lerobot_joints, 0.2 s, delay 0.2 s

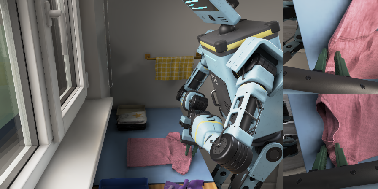R joints 45 24 -86 130 8 -99 -10, 245 -30 783, 34 12 -93, 92 14 36, 20. L joints 55 44 -88 136 -150 75 -8, 243 95 785, 13 -29 -95, 98 -13 18, 20. Torso joints 464. Base. Camera 474 1174 1416, -1 -95 -30, -100 2 -3
{"right_j1.pos": 45.0, "right_j2.pos": 23.6, "right_j3.pos": -86.2, "right_j4.pos": 129.7, "right_j5.pos": 7.7, "right_j6.pos": -99.5, "right_j7.pos": -9.6, "right_grip.pos": 18, "left_j1.pos": 55.3, "left_j2.pos": 44.3, "left_j3.pos": -88.0, "left_j4.pos": 135.9, "left_j5.pos": -150.2, "left_j6.pos": 75.4, "left_j7.pos": -8.1, "left_grip.pos": 18, "t1.pos": 464.2, "forward.pos": 0.0, "left.pos": 0.0, "turn_left.pos": 0.0}

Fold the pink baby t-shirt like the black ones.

{"right_j1.pos": 44.7, "right_j2.pos": 23.6, "right_j3.pos": -86.5, "right_j4.pos": 130.0, "right_j5.pos": 7.2, "right_j6.pos": -99.7, "right_j7.pos": -9.4, "right_grip.pos": 18, "left_j1.pos": 55.3, "left_j2.pos": 44.3, "left_j3.pos": -88.0, "left_j4.pos": 136.1, "left_j5.pos": -149.8, "left_j6.pos": 75.5, "left_j7.pos": -8.1, "left_grip.pos": 18, "t1.pos": 464.2, "forward.pos": 0.0, "left.pos": 0.0, "turn_left.pos": 0.0}
